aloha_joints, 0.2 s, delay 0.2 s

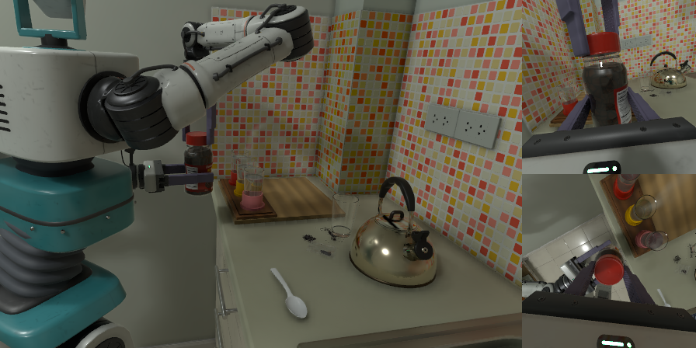R joints 119 26 -98 105 -64 88 70, 389 -72 227, 0 0 -100, 12 -99 0, 64. L joints 5 24 -59 126 141 28 53, 404 -86 129, 74 -67 0, -67 -74 0, 76. Torso joints 386. Base. Camera -332 -654 437, 84 45 -32, 48 -87 5
[0.090, 0.418, -1.026, 2.191, 2.464, 0.495, 0.919, 0.60, 2.073, 0.453, -1.712, 1.835, -1.114, 1.544, 1.217, 0.50, 0.386, 0.000, 0.000, 0.000]

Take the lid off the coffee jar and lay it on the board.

[0.093, 0.419, -1.028, 2.193, 2.466, 0.497, 0.916, 0.52, 1.977, 0.460, -1.594, 1.834, -1.180, 1.631, 0.394, 0.42, 0.386, 0.000, 0.000, 0.000]
